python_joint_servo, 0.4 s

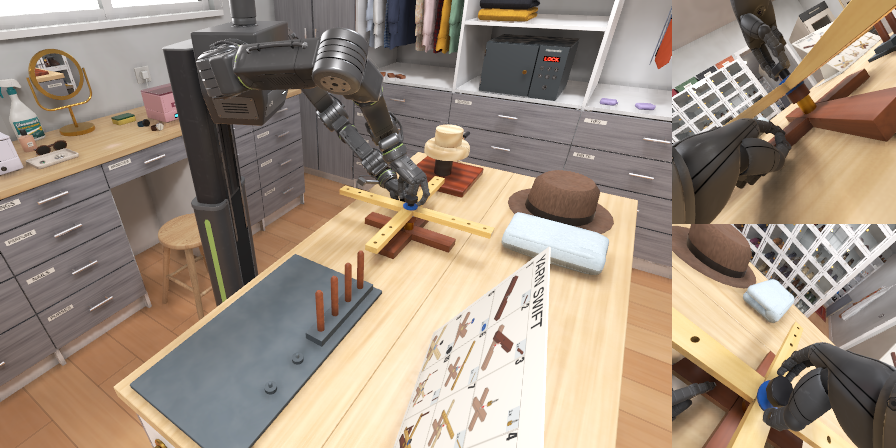R joints 103 23 -136 108 52 -65 127, 519 -133 115, -2 0 -100, 90 -43 -1, 42, tips 12 12 104, 20 66 106, 5 66 105, -9 34 50, -18 33 45. L joints 28 25 -66 85 0 -13 47, 506 -28 -2, 29 -41 -86, -69 54 -49, 0, tips 28 -66 79, 24 -92 102, 4 -33 54, -8 -32 49, -18 -32 46. Torso joints 841. Base. Camera 499 -1090 629, -16 83 -54, 98 18 -1
right.servo_j([1.802, 0.399, -2.365, 1.876, 0.906, -1.138, 2.219])
right.gripper.move(0.042)
right.move_thumb(0.012, 0.012, 0.104)
right.move_index(0.020, 0.066, 0.106)
right.move_middle(0.005, 0.066, 0.105)
right.move_ring(-0.009, 0.034, 0.050)
right.move_little(-0.018, 0.033, 0.045)
left.servo_j([0.485, 0.445, -1.148, 1.483, 0.003, -0.228, 0.813])
left.gripper.move(0.000)
left.move_thumb(0.028, -0.066, 0.079)
left.move_index(0.024, -0.092, 0.102)
left.move_middle(0.004, -0.033, 0.054)
left.move_ring(-0.008, -0.032, 0.049)
left.move_little(-0.018, -0.032, 0.046)
torso.move(0.841)
base.move(0.000, 0.000, 0.000)

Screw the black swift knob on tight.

right.servo_j([1.699, 0.735, -2.230, 1.896, 0.743, -0.616, 1.228])
right.move_index(0.020, 0.067, 0.106)
right.move_ring(-0.009, 0.034, 0.055)
right.move_little(-0.018, 0.034, 0.047)
left.servo_j([0.496, 0.443, -1.164, 1.473, 0.013, -0.239, 0.814])
left.move_index(0.022, -0.078, 0.106)
left.move_ring(-0.008, -0.032, 0.050)
